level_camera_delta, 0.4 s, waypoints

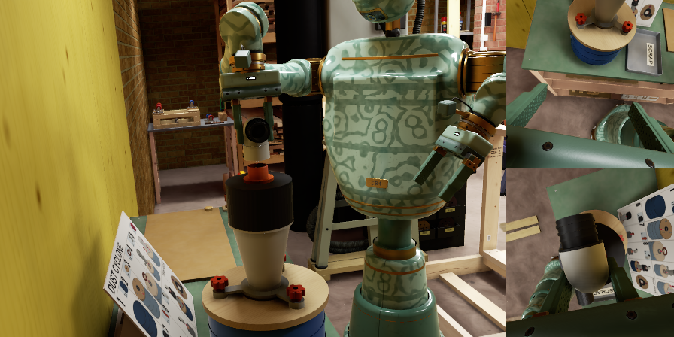R -5 163 910, 4 98 -20, -99 1 -15, 45. L 336 283 914, -60 80 -4, -6 1 100, 110. Base. Camera 1436, -1 24 97, 100 6 0

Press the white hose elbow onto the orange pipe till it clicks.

R500516500499499500490 L500500500
